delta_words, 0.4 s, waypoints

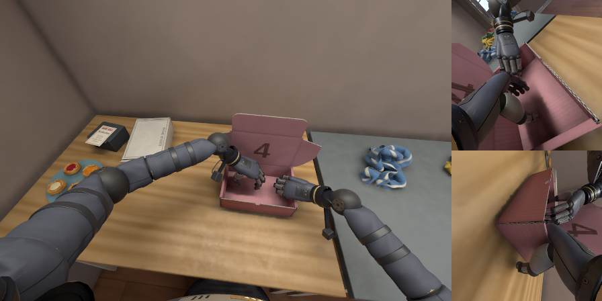R 242 635 332, 10 81 58, -98 -2 20, 52, tips 15 13 124, 21 81 125, 4 81 125, -12 81 121, -27 83 109. L 84 610 341, 5 100 0, -98 4 21, 51, tips 16 -14 125, 21 -80 125, 4 -80 125, -12 -81 122, -28 -83 109. Base. Head 3 50. Camera 654, 0 77 64, 100 0 0

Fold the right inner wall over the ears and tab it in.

R left 1 up 23 near 6 tipnear 3 ccw 1 tipleft 1 open 1t500501500i500500500m500500500r500500500l500500500 L left 47 up 71 near 6 ccw 3 close 1t500500499i500500500m500500500r500500500 B500500500
